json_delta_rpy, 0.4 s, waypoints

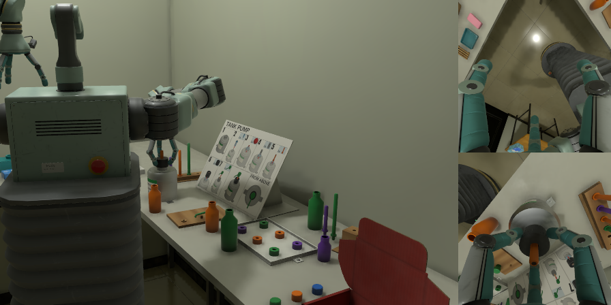R 593 -250 147, -1 0 -100, 60 -80 -1, 45, tips 0 -31 147, 26 16 147, -26 15 147. L 406 201 473, 0 0 -100, 0 -100 0, 142, tips 0 82 147, 71 -41 147, -71 -41 147. Base. Camera -1294 -147 687, 95 -18 -26, -19 -98 1

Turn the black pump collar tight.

{"right": {"position": {"x": -0.3, "y": 0.3, "z": 0.4}, "rotation": {"roll": 0.0, "pitch": 0.1, "yaw": -37.4}, "grip": 0.19, "thumb": {"thumb_x": 0.0, "thumb_y": 18.5, "thumb_z": -7.2}, "index": {"index_x": -21.4, "index_y": -11.8, "index_z": -10.1}, "middle": {"middle_x": 22.0, "middle_y": -12.7, "middle_z": -11.4}}, "left": {"position": {"x": 0.1, "y": 0.1, "z": 0.0}}, "base": {"forward": 0.1, "left": -0.1, "turn_left": 0.0}}
